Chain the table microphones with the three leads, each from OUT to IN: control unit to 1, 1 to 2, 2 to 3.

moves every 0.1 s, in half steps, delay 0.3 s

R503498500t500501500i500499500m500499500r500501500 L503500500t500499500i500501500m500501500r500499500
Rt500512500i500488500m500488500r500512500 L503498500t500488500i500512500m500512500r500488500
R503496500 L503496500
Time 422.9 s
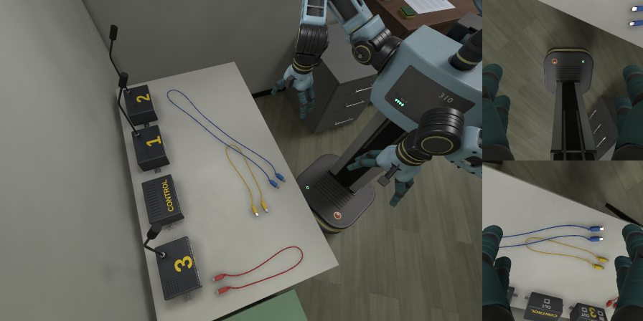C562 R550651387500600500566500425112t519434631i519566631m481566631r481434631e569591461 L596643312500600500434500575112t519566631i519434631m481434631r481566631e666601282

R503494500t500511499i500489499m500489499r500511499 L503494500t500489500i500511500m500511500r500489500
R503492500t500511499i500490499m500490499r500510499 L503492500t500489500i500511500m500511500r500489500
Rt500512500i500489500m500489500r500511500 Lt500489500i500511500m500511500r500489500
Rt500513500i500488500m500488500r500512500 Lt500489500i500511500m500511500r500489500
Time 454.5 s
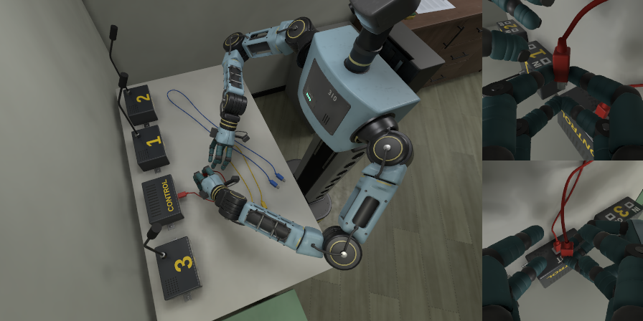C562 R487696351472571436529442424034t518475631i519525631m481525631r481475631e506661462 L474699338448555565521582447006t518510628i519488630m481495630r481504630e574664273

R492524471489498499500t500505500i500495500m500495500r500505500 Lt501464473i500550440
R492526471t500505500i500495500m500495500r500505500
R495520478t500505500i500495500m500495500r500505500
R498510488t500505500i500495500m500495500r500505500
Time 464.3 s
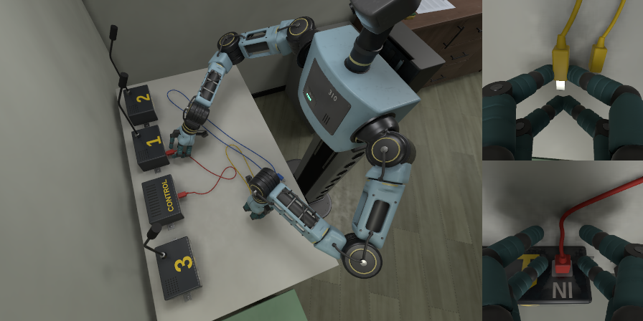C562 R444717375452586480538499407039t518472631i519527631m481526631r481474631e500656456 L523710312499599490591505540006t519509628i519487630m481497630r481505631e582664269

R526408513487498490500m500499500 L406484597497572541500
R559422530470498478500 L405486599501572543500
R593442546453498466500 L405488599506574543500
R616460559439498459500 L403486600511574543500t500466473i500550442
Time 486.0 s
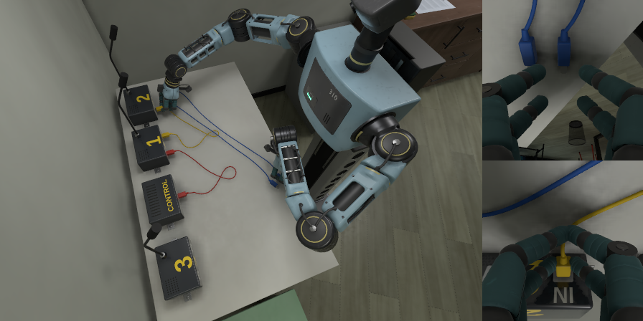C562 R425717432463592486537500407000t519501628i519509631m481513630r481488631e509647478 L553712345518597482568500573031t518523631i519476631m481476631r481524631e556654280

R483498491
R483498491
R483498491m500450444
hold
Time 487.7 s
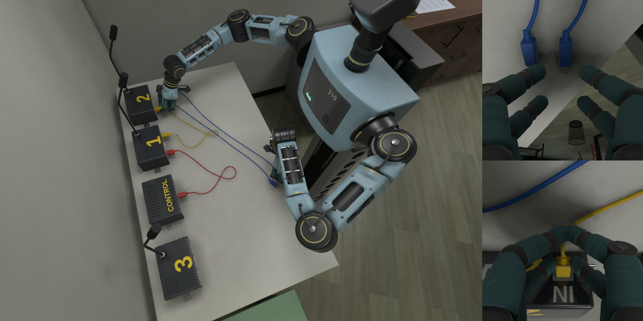C562 R424717432463592486537500407000t519501628i519509631m481513630r481488631e509647477 L553712345519597482568500573031t518523631i519476631m481476631r481524631e556654280

L512538493500502500500t500495500i500504500m500505500r500496500
L509524495t500495500i500504500m500505500r500496500
Lt500495500i500504500m500505500r500496500
Lt500495500i500504500m500505500r500496500
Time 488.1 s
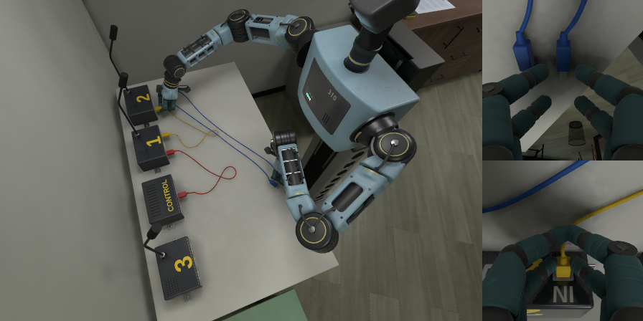C562 R424717432463592485537500407000t519501628i519509631m481513630r481488631e509647477 L554718345519597482568500573021t518518631i519480631m481481631r481520631e558657280

L502500499t500495500i500504500m500505500r500496500
Lt501500500i500499500m500505500r500496500
Lt500501500i500499500m500505500r500496501
R504496499 Lm500505500r500496501
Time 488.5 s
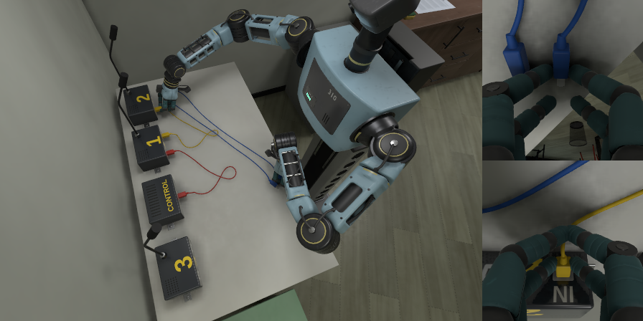C562 R424717432463592485537500407000t519501628i519509631m481513630r481488631e509647477 L555720345519597482569500572012t518512631i519484631m481487631r481515631e558657280

Lm500505500r500496500
Lr500494500
Lr500494500
Lt500498499i500502499r500498499
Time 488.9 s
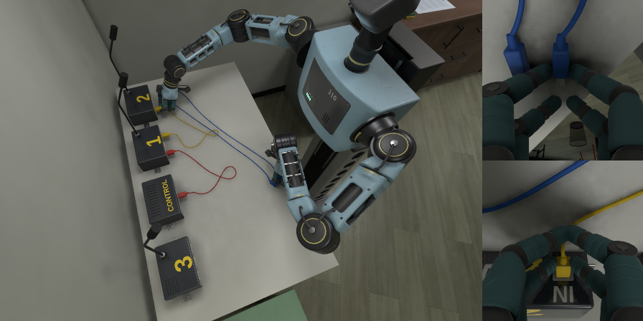C562 R424717432463592485537500407000t519501628i519509631m481513630r481488631e509647477 L555720344519597482569500572013t519513631i519483631m481493631r481511631e558657280

Lt500481490i500528486m500527483r500474483
Lt500467477i500546464m500544458r500457459
Lt500461466i500551444m500548436r500452439
Lt500462468m500547437
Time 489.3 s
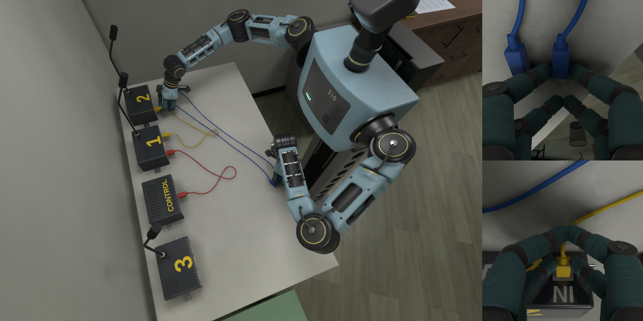C562 R424717432463592486537500407000t519501628i519509631m481513630r481488631e509647477 L555720344519597482569500572011t518512631i519484631m481494631r481507631e558657280

Lt500463469i500551443
Lt500464471r500454441
Rt500532470i500452445m500451449r500550447
R502498499t500515488i500466473m500465475r500536474 L502496499500498500500
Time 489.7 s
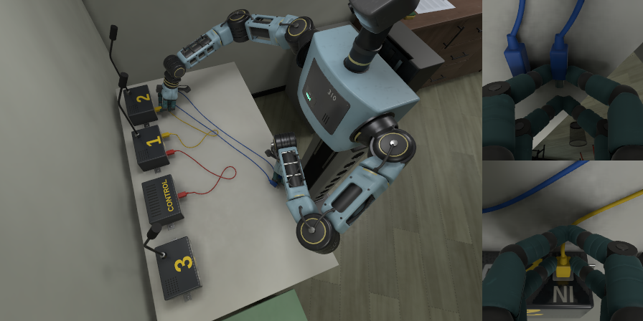C562 R424717432463592486537500407000t519501628i519509631m481513630r481488631e509647477 L555720344519597482569500572006t518508628i519486630m481497630r481505630e558657280

Rt500488500i500499496m500495496r500504496 L502482499
R502496499t499476503i500516501m500511501r500487501 L500456500
R502492499t500479503i500519502m500513501r500486501 L485434504498508504500
R503486500t500486502m500513502r500486501 L459424512493522511500e444438526
R503474500i500508501m500506501r500494500 L427432524488538517500e417408550
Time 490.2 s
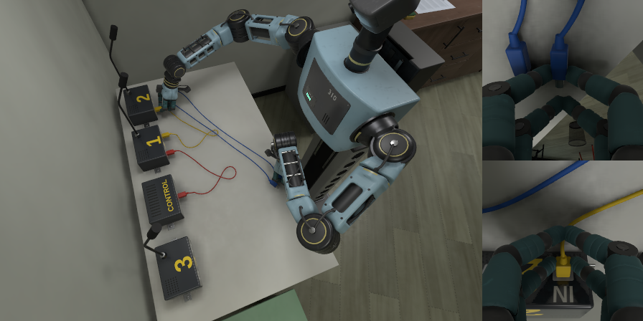C562 R424717432463592485537500407004t519489629i519509629m481516630r481485630e509647477 L555717345519597482568500573006t518508628i519486630m481497630r481505630e558656279

R503452500m500501500r500499500 L401452536484552525500e411404571
R508428497497500500500i500501500 L383470542482562532500e424422581
R521410491494498499500 L375482545483568536500e441440577
R547410478489494496500m500499500r500501500 L375484548484572541500
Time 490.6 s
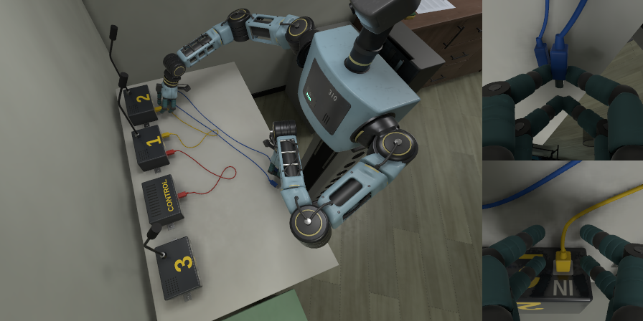C562 R424713432463592486537500407033t519475631i519525631m481527631r481473631e509646478 L544707348508597475579509560006t518508628i519486630m481497630r481505630e548645286

R585436463479488493500 L376486553489576544500
R617462448471484490500 L378486559495580548500
R638480439467482488500 L379486563499582550500i500551442
R647488434464482487500 L381486566504586553500
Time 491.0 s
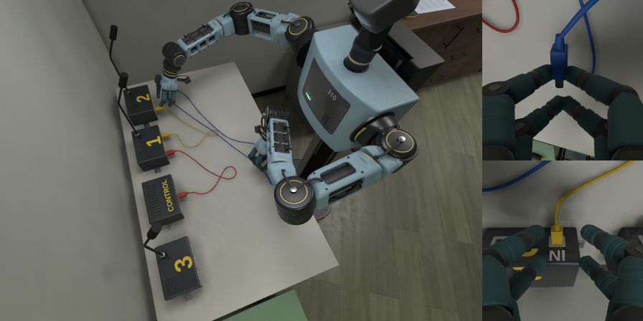C562 R430700429464591480539495408034t519475631i519525631m481526631r481475631e512641483 L523704355477592469592531525006t518508628i519486630m481497630r481505630e539636297

R649490433463482486500 L385486571509590554500
R651492433462480484500 L392484576515592554500
R649492433464480483500 L400484580522594554500
R649492433464480483500 L414484578525588547500
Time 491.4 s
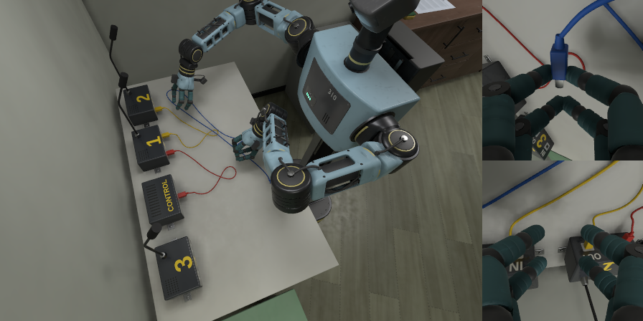C562 R452698419472588461547476415034t519475631i519525631m481525631r481475631e522635492 L503702366443581488582555484006t518508628i519486630m481497630r481505630e537631300

R649492433464480483500 L433488566524576540500
R640492438465482485500 L456492548520558528500e513516474
R621492447469484486500 L478496527e509514483
R591494461476488489500 L493498511506518508500e505508491
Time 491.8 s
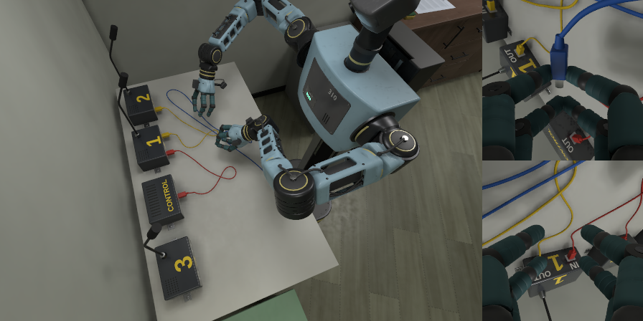C562 R475696408484580442552457427034t519475631i519525631m481525631r481475631e530629497 L487699380428563528551576459006t518508628i519486630m481497630r481505630e539632296

R554496475 L500500503t501464472i500551441e503508495
Le502502496
R511500494
hold
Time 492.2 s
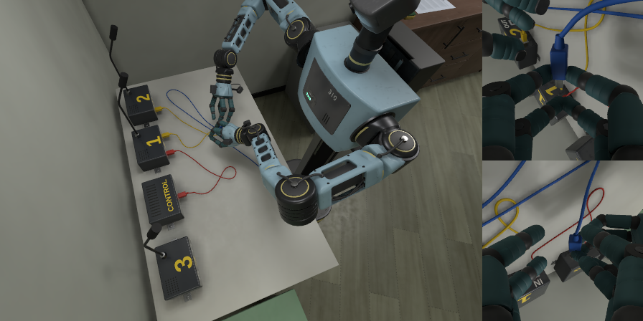C562 R491695401493571430554444437034t519475631i519525631m481525631r481475631e533626499 L484698384429556542538581456006t518508628i519486630m481497630r481505630e540633294

hold
R503502498496496495500t500505500i500495500m500495500r500505500
R504504492493494491500
R503512485490492487500t500505500i500495500m500495500r500505500
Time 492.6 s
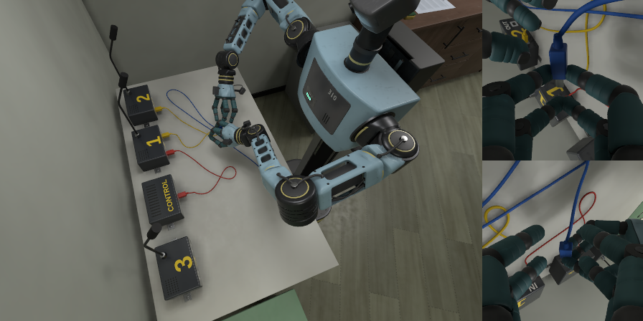C562 R492695400495571429554443438034t519475631i519525631m481525631r481475631e533626499 L484699384429556543538582457006t519508628i519486630m481497630r481505630e540634294

R504516476490494487500t500505500i500495500m500495500r500505500
R503522472t500505500i500495500m500495500r500505500
R503522472496498495500t500505500i500495500m500495500r500505500 Lt499465473i500551440
R504516479t500505500i500495500m500495500r500505500
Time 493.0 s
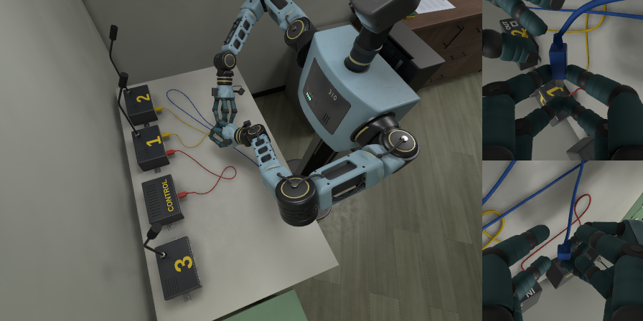C562 R493697398501567426553437443022t519481631i519520631m481520631r481480631e531629498 L484699384429556543538582457006t519508628i519486630m481497630r481505630e540634294

Rt500505500i500495500m500495500r500505500
R503502495t500505500i500495500m500499500r500501500
Rt500505500i500495500
Rt500505500i500495500r500500499
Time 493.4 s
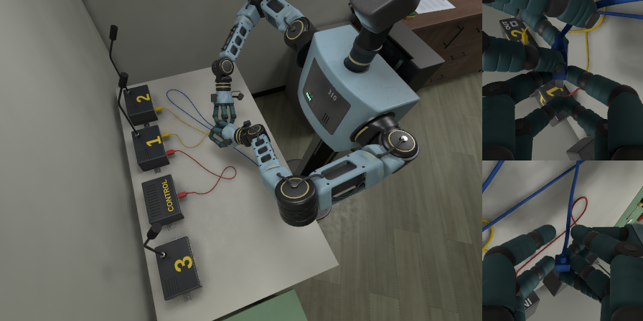C562 R493700395503566425552435445010t519488631i519514631m481515632r481485632e528633496 L484699383429556543538582457006t518508628i519486630m481497630r481505630e540634294

Rt500505500i500495500
Rt500506500i500494500
Rt500507500
Rt500504498i500496498m500497499r500502499
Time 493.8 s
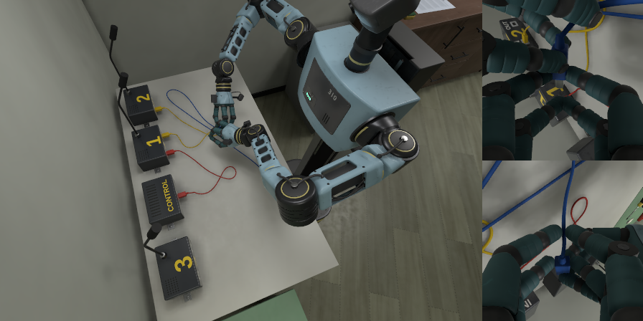C562 R493700395503566425552435445001t519493632i519510632m481515632r481484631e528633496 L484699384429556543538582457006t518508628i519486630m481497630r481505630e540634294

Rt500521487i500469481m500470485r500529486
Rt500535472i500451455m500452461r500548462
Rt500543458i500447433m500448439r500553441 Lt500480489i500536476m500533474r500468476
Rt500542459m500449440 L503498498t500501500i500501500m500501500r500501500
Ri500448434 L505496496t500502500i500498500m500498500r500502500
Rt500540462i500450436 L506494495t500503500i500496500m500496500r500503500
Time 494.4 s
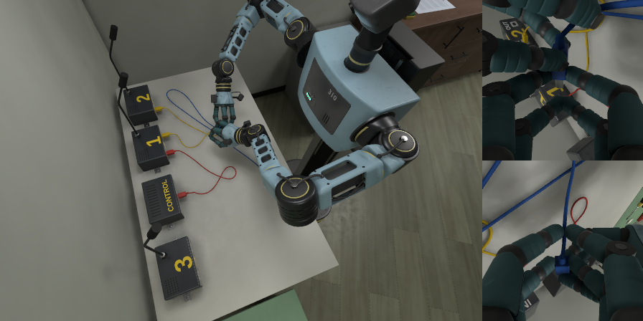C562 R493700395503566425552435445000t519494632i519509632m481512631r481486631e528633496 L484699384429556543538582457006t518508628i519486630m481497630r481505630e540634294

L518486488t500510501i500490500m500485500r500513500
L537472479t500515501i500488500m500484500r500514500
R492500512504502502500 L548462454499502498500t500510501i500493500m500486500e527464450
R471504531509506505500 L550454425496504498500t500504501i500501500r500507500e545446431
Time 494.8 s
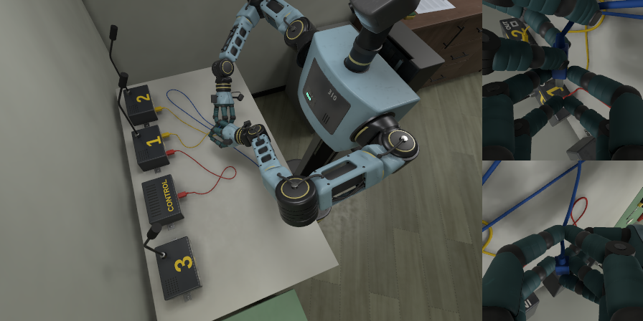C562 R493700395503566425552435445000t519496630i519507631m481512631r481486630e528633496 L484698383429556543538582457014t518512629i519482631m481493631r481509630e541633293

R448508557516510510500 L543456394492506496500i500503500e564430416
R426512577522514515500 L532460370488508497500e583418408
R414512591525516519500 L528466355485510494500e598412414
R408514599526518520500 L529466350483512495500e613408420
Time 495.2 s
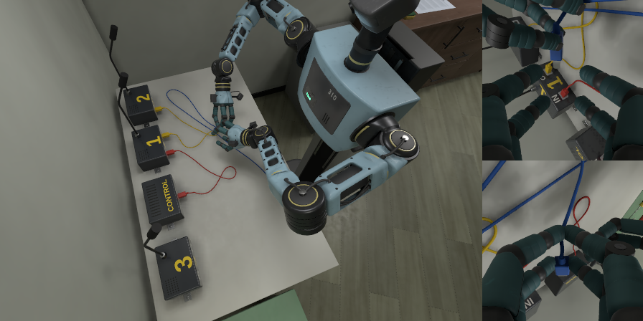C562 R490700397501568427552437442000t519496630i519507631m481512631r481486630e529632496 L491692375430557543538581455033t518524631i519475631m481478631r481522631e547626283

R404514601529518520500 L535466347482512494500e623416433
R403514603529518520500 L541468350482512494500e635430439
R406514600528518519500 L546468356483510495500e638444452
R412512595526518517500 L550470366485510497500e643474455
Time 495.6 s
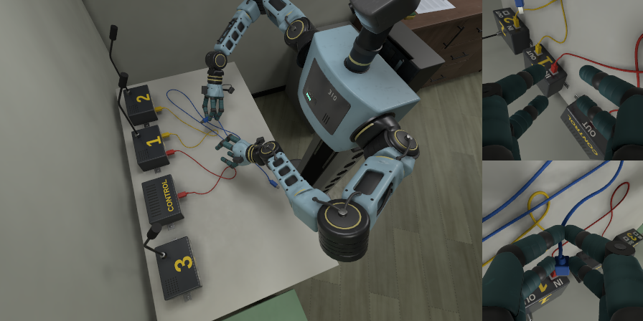C562 R476703412488576437552450430000t519496630i519507631m481512631r481486630e531629497 L496687353434562542537576446031t518524631i519476631m481477631r481523631e564612269

R417512589525518516500 L553470376485508497500e652520453
R416512590526518517500 L559470379485510497500e673572454
R411514594529518518500 L572470379483512498500e692622468
R406514597529520518500 L586472380485514497500e693650495
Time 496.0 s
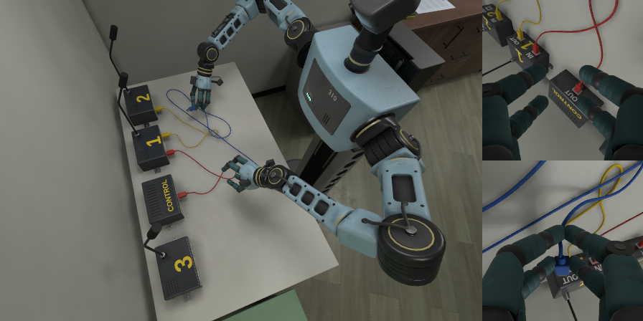C562 R461706428475583450549466420000t519496630i519507631m481512631r481486630e531629497 L503683329438568539536569437031t518524631i519476631m481477631r481524631e588607261

R403516600531520519500 L594472387485516497500e678644522
R405522593529518518500 L590476401486514498500e642608540
R408532583527516514500 L575482417488510497500e606566541
R422546557519512511500 L550490445
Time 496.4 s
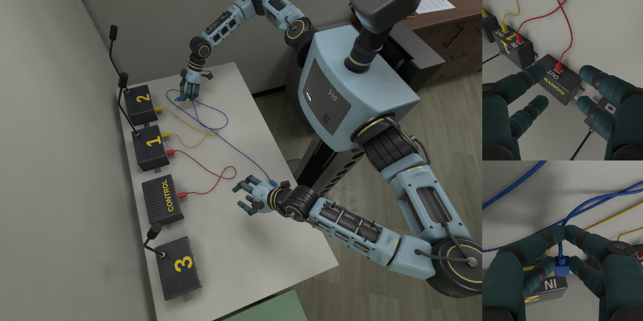C562 R446708443464586465543483411000t519496630i519507631m481512631r481486630e528632496 L514678310440572536533563430031t518524631i519476631m481477631r481524631e618628258

R438554531513510507500 L526496469
R462544513
hold
hold
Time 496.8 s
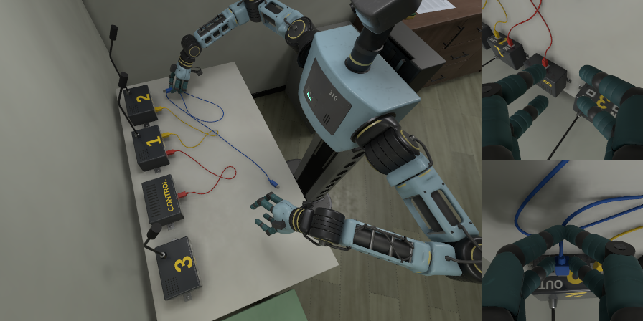C562 R431713456455587480536497407000t519496630i519507631m481512631r481486630e522639492 L525675298443574535529559425031t518524631i519476631m481477631r481524631e632637263

hold
hold
R502500499
hold
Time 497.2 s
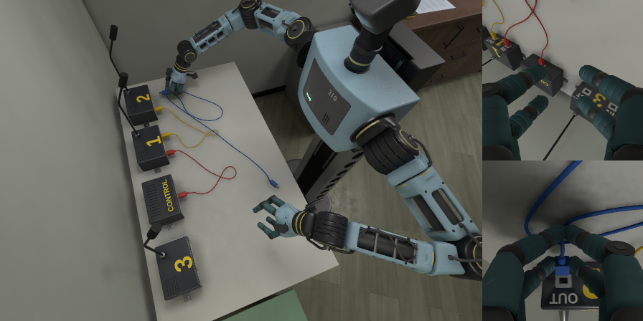C562 R428718457454587483535500406000t519496630i519507631m481512631r481486630e520641490 L525675297443575535530558424031t518524631i519476631m481477631r481524631e632637264

hold
hold
R500498500
hold
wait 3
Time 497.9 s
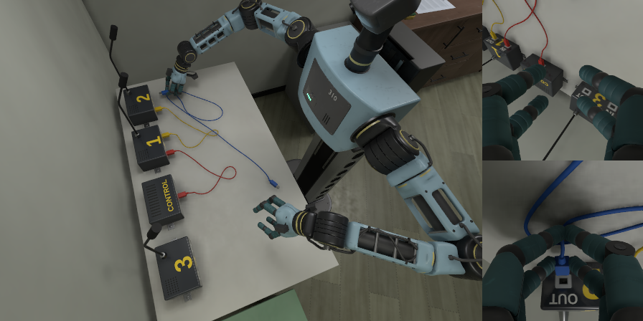C562 R427718457454587483534500406000t519496630i519507631m481512631r481486630e520641490 L525675297443575535530558424031t518524631i519476631m481477631r481524631e632637264

R489496493500500497500e486502488
R474492487502500496500
R459492481502500496500
R454496480
R455496482
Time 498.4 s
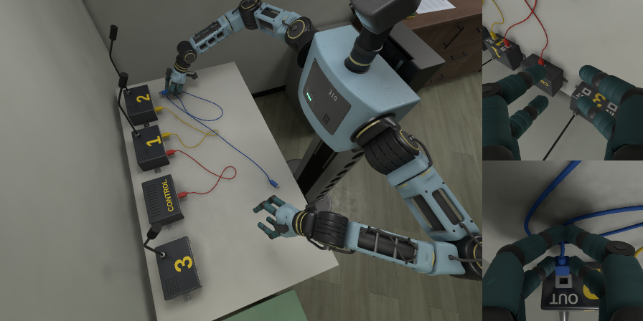C562 R426718456454587483534500406000t519496630i519507631m481512631r481486630e518642488 L525675297443575535530558424031t518524631i519476631m481477631r481524631e632637264

R462498484
R474496490
hold
hold
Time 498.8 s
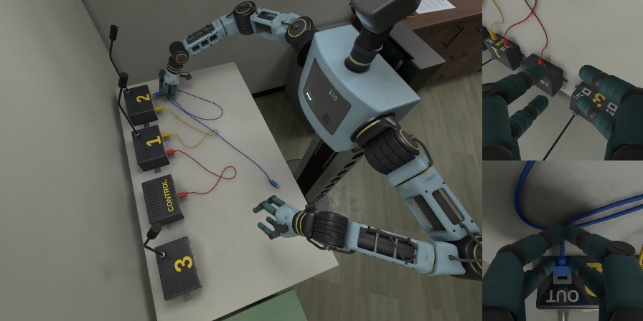C562 R419717453456588483535500406000t519496630i519507631m481512631r481486630e513645482 L525675297443575535530558424031t518524631i519476631m481477631r481524631e632636264

hold
hold
R492500496
R488500494
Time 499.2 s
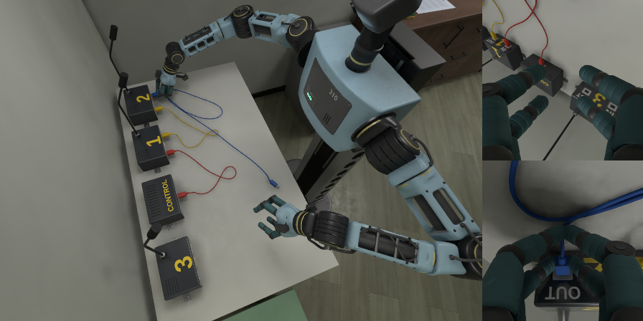C562 R417717453456588484535500406000t519496630i519507631m481512631r481486630e512646481 L526675297443575535530558424031t518524631i519476631m481477631r481524631e632636264

R484498492
R484498492
hold
Rm500449441
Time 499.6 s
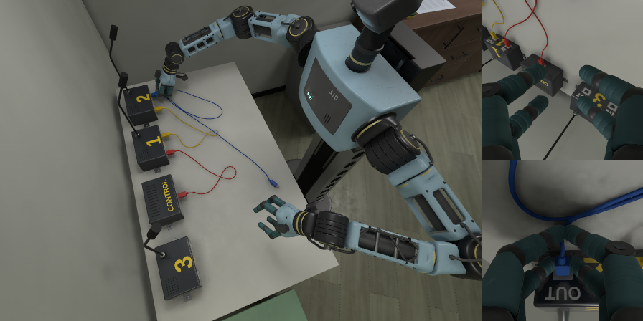C562 R416717452456588484534500406000t519496630i519507631m481512630r481486630e511646480 L526675297443575535530558424031t518524631i519476631m481477631r481524631e632636263

Rr500551442
L499500498
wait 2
R498498497
R503498500
R506498501
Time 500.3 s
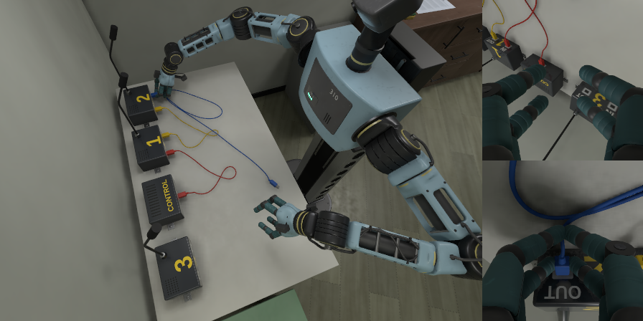C562 R416717452456588484534500406000t519496630i519507631m481512631r481487630e511646479 L526675297443575535530558424031t518524631i519476631m481477631r481524631e632636264

hold
hold
hold
hold
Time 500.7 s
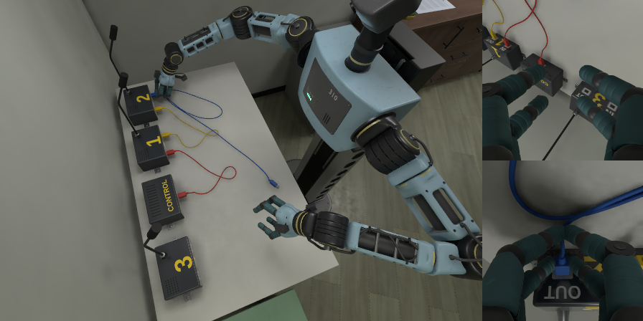C562 R416717452456588484534500406000t519496630i519507631m481512631r481486630e511646480 L525675297443575535530558424031t518524631i519476631m481477631r481524631e632636264

Rt500536468i500451444m500451448r500550449 L503500500498500501500
R502498499t500518487i500468475m500467477r500534477
Rt500491499i500501497m500498497r500504497 L503500500498502501500
R502496499t500480501i500516500m500511501r500490501
R502492499t500479502i500519501m500513501r500489501
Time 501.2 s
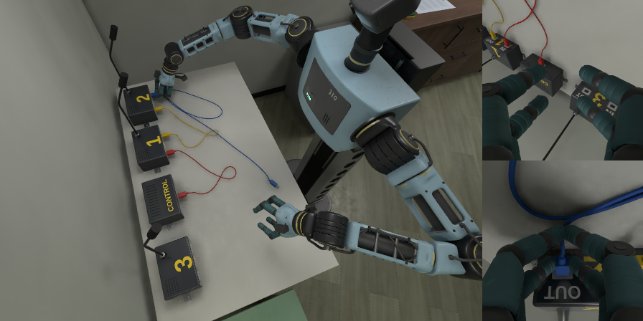C562 R416717452456588484534500406000t519496630i519508631m481512631r481486630e511646481 L525675297443575534530558424031t518524631i519476631m481477631r481524631e632637264

R502482499t500484502i500516502m500513501r500489501
R501458502t500496500i500506500m500505500r500495500
R504434499500498500500i500501500r500499500
R517414486500492500500t500502500m500498500r500502500
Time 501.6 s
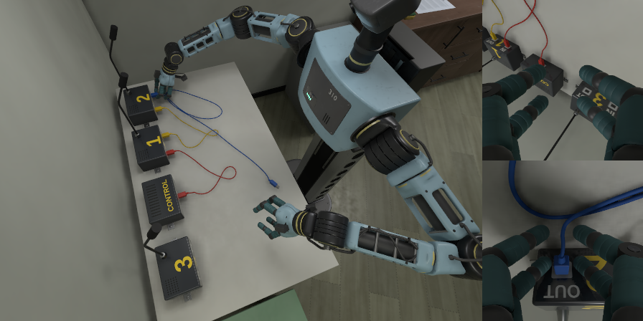C562 R416716452456588484534500406031t519475631i519523631m481523631r481477631e511646481 L525675297443575535529557423031t518524631i519476631m481477631r481524631e632637264

R538412470502484499500
R568434441502470496500r500501500
R595466417504456492500
R617490400504446489500
